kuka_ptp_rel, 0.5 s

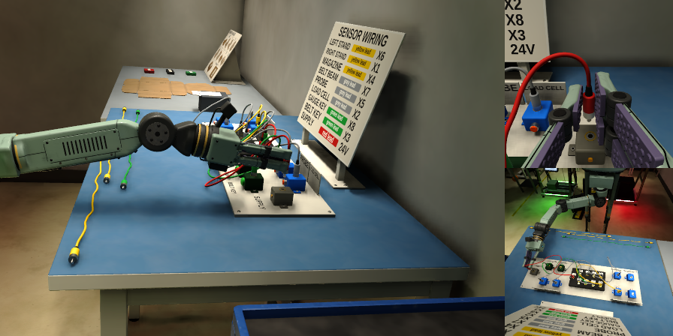R joints 71 88 -78 75 -103 22 8, 971 -348 105, 98 0 -19, 0 -100 0, 12. Torso joints 519. Base. Camera 715 -1257 397, 21 92 -32, 98 -19 9

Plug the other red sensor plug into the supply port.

PTP_REL {A1 0.39, A2 -1.64, A3 -0.74, A4 0.37, A5 -1.05, A6 -1.14, A7 -0.25}
GRIP(0.0)
